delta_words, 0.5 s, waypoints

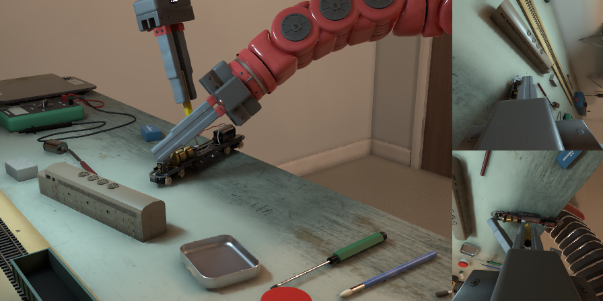R -64 184 801, 20 97 -12, 54 0 84, 10. L -91 240 712, -78 57 -28, -61 -78 11, 0. Camera 1140, -1 32 95, 100 3 0

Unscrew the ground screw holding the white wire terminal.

R left 1 near 1 tipaway 3 cw 12 tipright 1 close 9 L down 2 tipaway 1
